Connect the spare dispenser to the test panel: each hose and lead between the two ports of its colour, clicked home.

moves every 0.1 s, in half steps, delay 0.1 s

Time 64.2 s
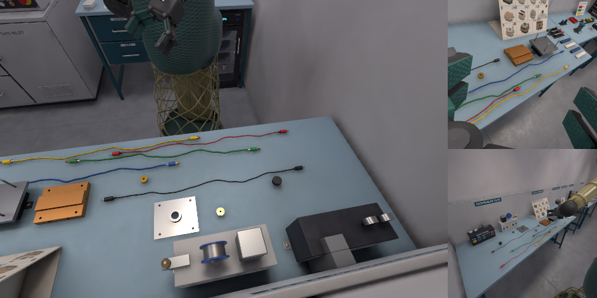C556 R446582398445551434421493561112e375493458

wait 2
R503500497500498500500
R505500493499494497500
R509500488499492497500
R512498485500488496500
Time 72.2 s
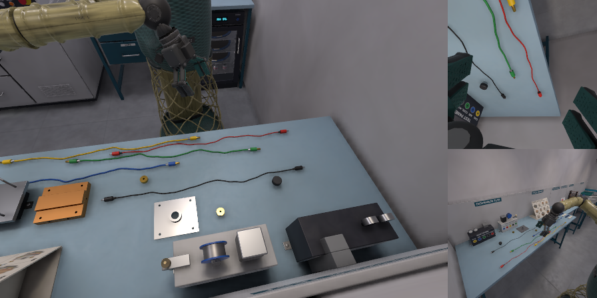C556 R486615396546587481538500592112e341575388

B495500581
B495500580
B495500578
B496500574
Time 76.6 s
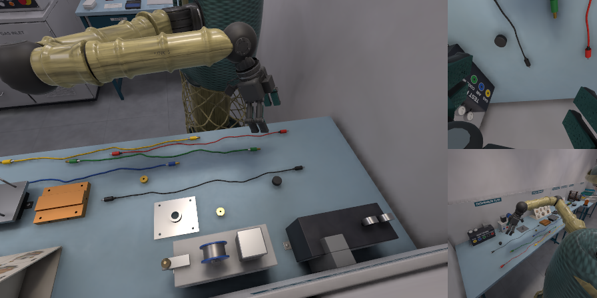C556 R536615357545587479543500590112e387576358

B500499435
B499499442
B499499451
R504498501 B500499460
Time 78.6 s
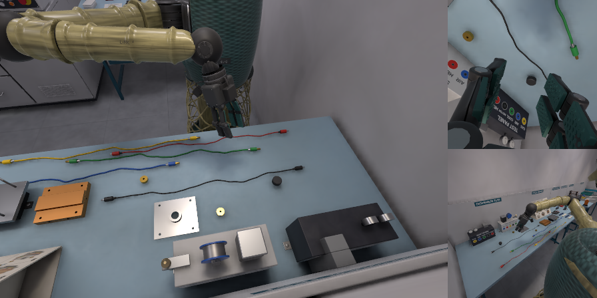C556 R512622353531589465563509577050e371570379

R614532503477460521500e629476438
R613532502478454517500e621490448
R613534502484450515500e612500455
R611538500492450521500e616500461
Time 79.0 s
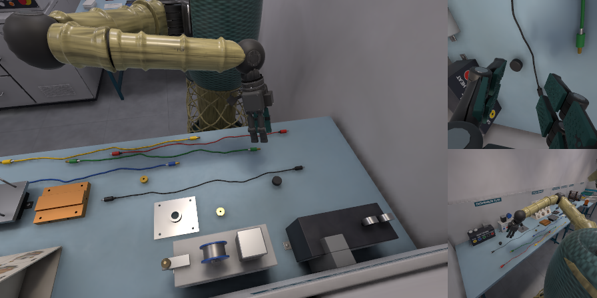C556 R537630353528588461534529589050e399565365

R608544498499452532500e633496465
R602550496501458537500e646494472
R593556493500466539500e648496482
R575562488499478532500e631510488
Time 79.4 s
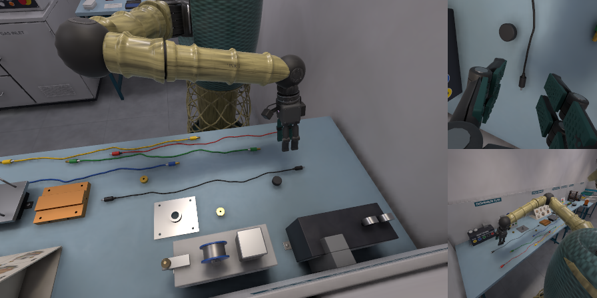C556 R561640353517593468494533594050e429564357

R558566484498488523500e602522492
R534558483e560528493
R516544487e524526494
R503522493498500499500
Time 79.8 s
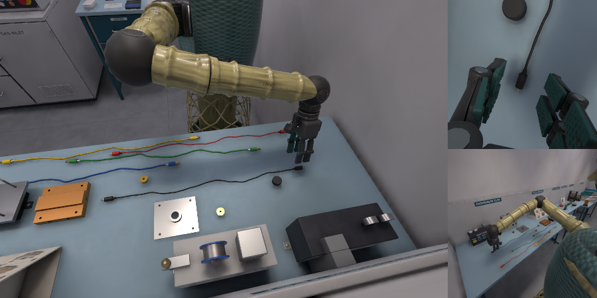C556 R572654349506595468481532593050e452568355

R499506497
hold
hold
hold
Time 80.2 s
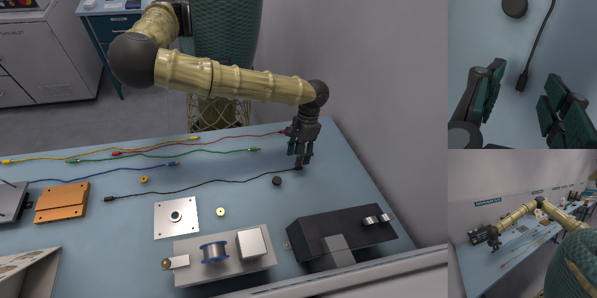C556 R572656349506594468481533593050e453570354

hold
R501520496500502500472
R503538493
R504550491500502500500e505530493
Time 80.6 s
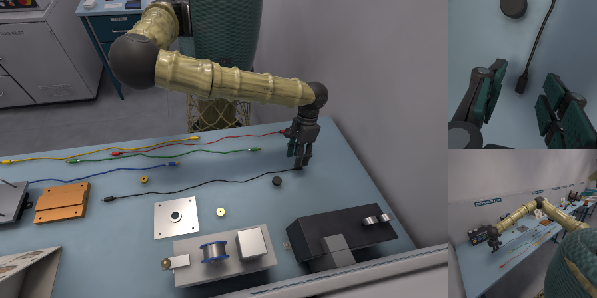C556 R572659348506594468482533593038e453570354

R504550491e509536493
R502540490e504524495
R501526492e503516497
R501512496
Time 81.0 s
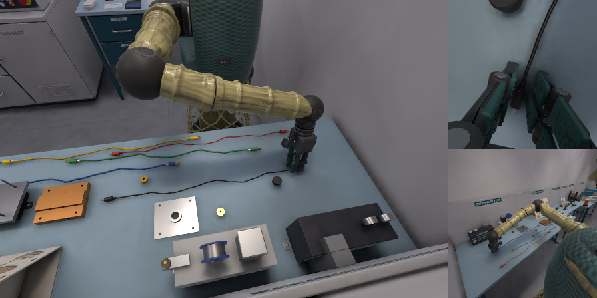C556 R573668346506594468483533593022e455577353

hold
R501504498500500500478
hold
hold
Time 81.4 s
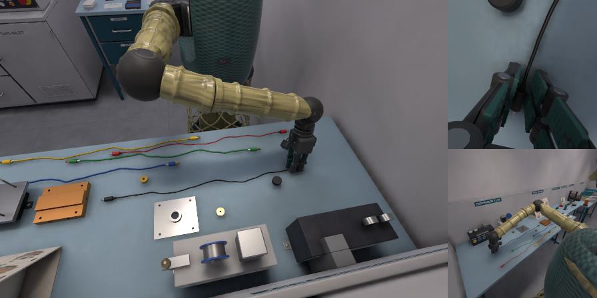C556 R573669346506595468483533593015e455578353

hold
hold
hold
R500486504
R498468510500502500500
